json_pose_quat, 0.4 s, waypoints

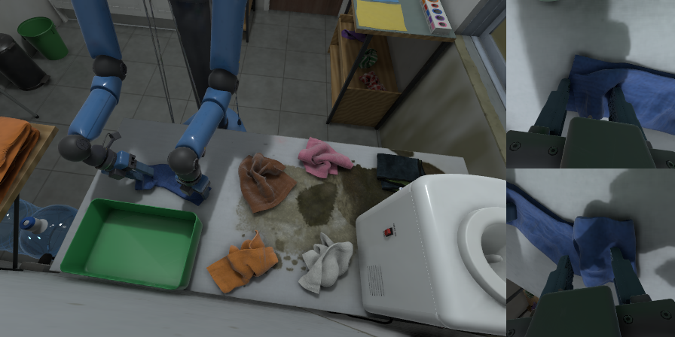R 521 -49 789, -14 48 -87, 23 -83 -50, 48. L 549 150 766, 0 0 -100, -31 -95 0, 50. Base. Camera 824 366 1540, -45 -5 -89, -14 99 2
{"right": {"position": [0.521, -0.049, 0.789], "rotation": [0.257, -0.957, -0.132, 0.036], "gripper": 0.048}, "left": {"position": [0.549, 0.150, 0.766], "rotation": [0.000, 0.988, -0.157, 0.001], "gripper": 0.050}, "base": [0.000, 0.000, 0.000]}

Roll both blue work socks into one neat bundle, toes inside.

{"right": {"position": [0.521, -0.047, 0.787], "rotation": [0.256, -0.957, -0.132, 0.036]}, "left": {"position": [0.549, 0.151, 0.764], "rotation": [0.001, 0.988, -0.157, 0.005]}}
